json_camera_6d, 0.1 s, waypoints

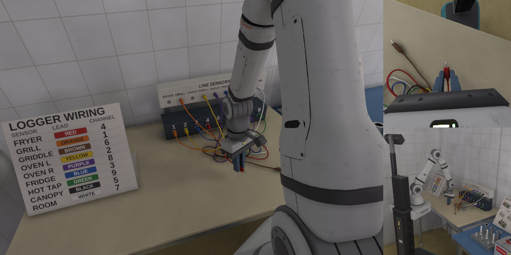R 161 132 675, 14 87 48, -79 39 -48, 14. Base. Camera 568, -5 -81 -58
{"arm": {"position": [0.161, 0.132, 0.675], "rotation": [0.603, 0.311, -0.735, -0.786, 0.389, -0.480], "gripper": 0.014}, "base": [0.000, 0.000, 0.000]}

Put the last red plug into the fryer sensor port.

{"arm": {"position": [0.144, 0.103, 0.673], "rotation": [0.738, 0.231, -0.634, -0.657, 0.463, -0.596], "gripper": 0.000}, "base": [0.000, 0.000, 0.000]}
